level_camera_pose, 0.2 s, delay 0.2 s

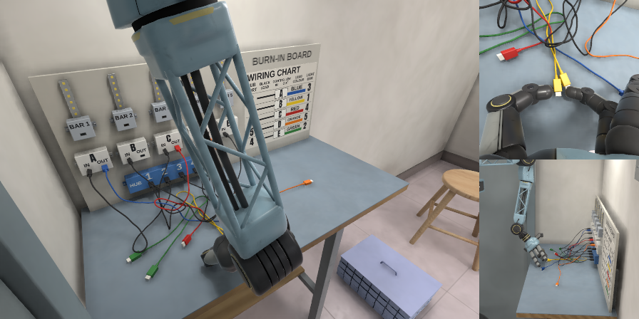R -37 494 418, -23 70 68, 88 -15 46, 20, tips 0 -23 158, 30 125 157, 0 21 160, -30 125 157. Camera 505, -2 51 86, 100 3 0
R491624355477570568588485546020t500500500i500500500m500500500r500500500

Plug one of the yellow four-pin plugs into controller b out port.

R491623354477570568588484546007t500507501m500492500r500500499
